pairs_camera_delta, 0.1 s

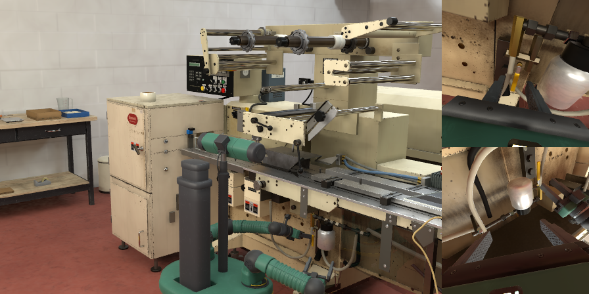R 528 606 2745, 40 -64 65, -89 -9 45, 110. L 492 511 3018, 75 25 61, 59 16 -79, 47. Base. Camera 1622, 0 -98 -20

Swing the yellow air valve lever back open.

R: position x=+0 y=+0 z=+0 grip=+1 | L: position x=-43 y=-5 z=-9 rotation rx=+0.4 ry=+5.1 rz=+0.1 | base forward=+0 left=+0 turn_left=+0.0
